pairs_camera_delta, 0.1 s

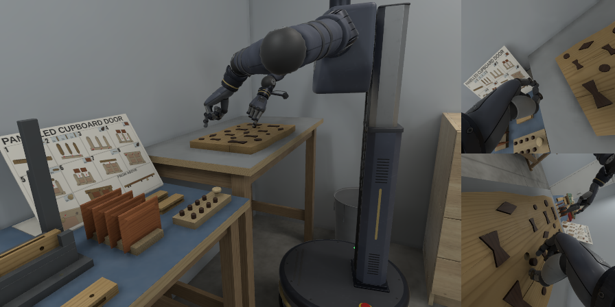R 116 -143 1395, -33 89 32, -19 27 -94, 18, tips 15 24 124, 15 70 125, 7 43 74, -10 40 66, -21 40 59. L -37 -97 997, 9 96 25, 92 1 -39, 0, tips 33 -78 95, 29 -110 121, 5 -40 64, -10 -37 59, -22 -37 55. Base. Camera 1133, -5 -96 -27

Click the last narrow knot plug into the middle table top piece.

R: position x=-1 y=-2 z=-1 rotation rx=-2.0 ry=+3.6 rz=-8.8 grip=-1 thumb thumb_x=+0 thumb_y=+1 thumb_z=+0 index index_x=+0 index_y=-1 index_z=+0 middle middle_x=-1 middle_y=+0 middle_z=+0 little little_x=-1 little_y=+0 little_z=-1 | L: position x=+22 y=-8 z=+35 rotation rx=-0.2 ry=+2.1 rz=+0.1 thumb thumb_x=+0 thumb_y=+0 thumb_z=+0 index index_x=+0 index_y=+0 index_z=+0 middle middle_x=+0 middle_y=+0 middle_z=+1 ring ring_x=+0 ring_y=+0 ring_z=+0 little little_x=+0 little_y=+0 little_z=+0 | base forward=+0 left=+0 turn_left=+0.0
